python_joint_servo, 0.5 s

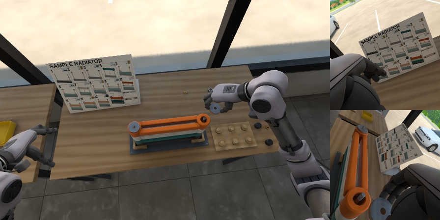R joints 6 40 128 63 -88 -18, 436 -299 292, 0 0 -100, 64 77 0, 39, tips 15 19 124, 23 72 125, 5 72 125, -12 42 56, -28 40 51. L joints 6 36 136 38 -93 33, 450 311 336, 0 -20 -98, -100 0 0, 96, tips 15 12 123, 26 -105 124, 5 -106 125, -16 -106 122, -40 -102 103. Torso joints 602. Base. Head -17 64. Camera 219 -18 874, 42 -13 -90, -30 -96 0
right.servo_j([0.101, 0.705, 2.235, 1.100, -1.540, -0.314])
right.gripper.move(0.039)
right.move_thumb(0.015, 0.019, 0.124)
right.move_index(0.023, 0.072, 0.125)
right.move_middle(0.005, 0.072, 0.125)
right.move_ring(-0.012, 0.042, 0.056)
right.move_little(-0.028, 0.040, 0.051)
left.servo_j([0.099, 0.628, 2.367, 0.669, -1.624, 0.571])
left.gripper.move(0.096)
left.move_thumb(0.015, 0.012, 0.123)
left.move_index(0.026, -0.105, 0.124)
left.move_middle(0.005, -0.106, 0.125)
left.move_ring(-0.016, -0.106, 0.122)
left.move_little(-0.040, -0.102, 0.103)
torso.move(0.602)
base.move(0.000, 0.000, 0.000)
head.move(-0.300, 1.120)

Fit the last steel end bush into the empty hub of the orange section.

right.servo_j([0.102, 0.475, 2.309, 0.929, -1.711, -0.324])
right.gripper.move(0.024)
right.move_thumb(0.016, 0.033, 0.122)
right.move_index(0.022, 0.065, 0.124)
right.move_middle(0.005, 0.064, 0.123)
left.servo_j([0.099, 0.627, 2.367, 0.668, -1.625, 0.570])
head.move(-0.298, 1.120)
